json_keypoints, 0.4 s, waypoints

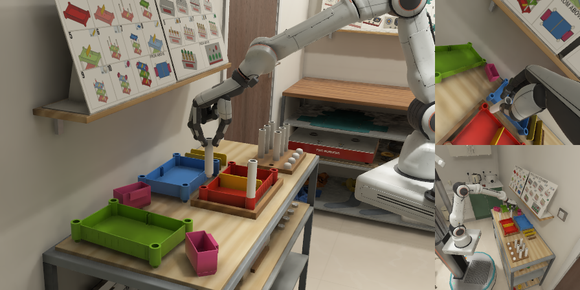R 516 471 213, 3 1 -100, 79 61 3, 12, tips 22 49 176, 34 79 178, 8 85 179, -14 61 80, -31 59 73. Base. Camera -497 1471 667, 66 -68 -31, -71 -71 3
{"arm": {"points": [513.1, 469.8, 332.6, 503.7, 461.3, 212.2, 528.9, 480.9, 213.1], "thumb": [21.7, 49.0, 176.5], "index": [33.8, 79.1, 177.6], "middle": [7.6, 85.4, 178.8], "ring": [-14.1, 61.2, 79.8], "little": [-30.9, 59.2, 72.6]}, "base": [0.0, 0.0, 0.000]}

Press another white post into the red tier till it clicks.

{"arm": {"points": [505.9, 494.6, 317.9, 500.3, 491.2, 197.6, 516.2, 503.4, 198.2], "thumb": [22.2, 78.0, 166.0], "index": [30.8, 67.1, 173.1], "middle": [8.1, 66.9, 170.8], "ring": [-14.3, 61.6, 79.4], "little": [-30.6, 59.1, 72.1]}, "base": [-0.1, -0.2, 0.000]}
